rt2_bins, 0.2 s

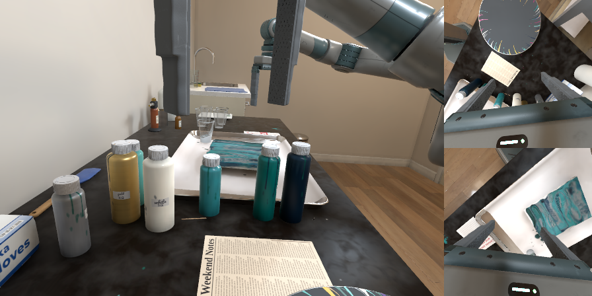R 661 49 206, 0 0 -100, 0 100 0, 128. L 213 669 299, 0 0 -100, 0 100 0, 128. Camera 36 850 325, 70 -65 -30, -67 -74 5

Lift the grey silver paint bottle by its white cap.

0 128 128 128 128 128 128 0 130 128 127 128 128 123 80
